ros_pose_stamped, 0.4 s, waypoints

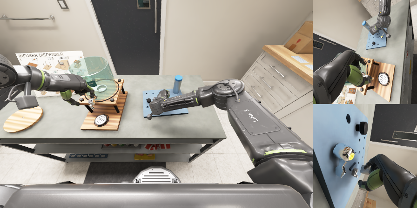R 568 -88 58, 36 -73 -59, 90 44 0, 27, tips 15 18 124, 15 75 126, 6 44 74, -10 40 66, -21 39 59. L 378 295 276, 12 13 -98, -70 72 1, 26, tips 15 -19 124, 15 -75 126, 7 -43 74, -10 -40 66, -22 -39 60. Base. Head 0 52. Camera 98 3 600, 62 0 -78, 0 -100 0
right_pose: {position: {x: 0.5676, y: -0.0881, z: 0.0581}, orientation: {x: 0.471, y: 0.756, z: -0.239, w: 0.387}}
right_gripper: {position: 0.0266}
right_thumb: {thumb_x: 0.0151, thumb_y: 0.0178, thumb_z: 0.1241}
right_index: {index_x: 0.0148, index_y: 0.0751, index_z: 0.1256}
right_middle: {middle_x: 0.0062, middle_y: 0.0438, middle_z: 0.0744}
right_ring: {ring_x: -0.0099, ring_y: 0.0402, ring_z: 0.0663}
right_little: {little_x: -0.0210, little_y: 0.0389, little_z: 0.0595}
left_pose: {position: {x: 0.3777, y: 0.2951, z: 0.2762}, orientation: {x: -0.375, y: 0.923, z: 0.038, w: 0.080}}
left_gripper: {position: 0.0258}
left_thumb: {thumb_x: 0.0153, thumb_y: -0.0185, thumb_z: 0.1242}
left_index: {index_x: 0.0150, index_y: -0.0754, index_z: 0.1256}
left_middle: {middle_x: 0.0065, middle_y: -0.0433, middle_z: 0.0738}
left_ring: {ring_x: -0.0098, ring_y: -0.0403, ring_z: 0.0659}
left_little: {little_x: -0.0216, little_y: -0.0392, little_z: 0.0598}
base: {forward: 0.0000, left: 0.0000, turn_left: 0.000}
head: {pan: 0.001, tilt: 0.899}

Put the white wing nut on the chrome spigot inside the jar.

right_pose: {position: {x: 0.5658, y: -0.0898, z: 0.0288}, orientation: {x: 0.472, y: 0.756, z: -0.238, w: 0.385}}
right_gripper: {position: 0.0265}
right_thumb: {thumb_x: 0.0152, thumb_y: 0.0178, thumb_z: 0.1242}
right_index: {index_x: 0.0146, index_y: 0.0752, index_z: 0.1256}
right_middle: {middle_x: 0.0062, middle_y: 0.0438, middle_z: 0.0745}
right_ring: {ring_x: -0.0100, ring_y: 0.0403, ring_z: 0.0664}
right_little: {little_x: -0.0207, little_y: 0.0388, little_z: 0.0595}
left_pose: {position: {x: 0.3780, y: 0.2947, z: 0.2760}, orientation: {x: -0.375, y: 0.923, z: 0.038, w: 0.080}}
left_gripper: {position: 0.0262}
left_thumb: {thumb_x: 0.0153, thumb_y: -0.0181, thumb_z: 0.1245}
left_index: {index_x: 0.0149, index_y: -0.0752, index_z: 0.1256}
left_middle: {middle_x: 0.0065, middle_y: -0.0433, middle_z: 0.0739}
left_ring: {ring_x: -0.0098, ring_y: -0.0404, ring_z: 0.0658}
left_little: {little_x: -0.0212, little_y: -0.0393, little_z: 0.0592}
head: {pan: 0.000, tilt: 0.898}
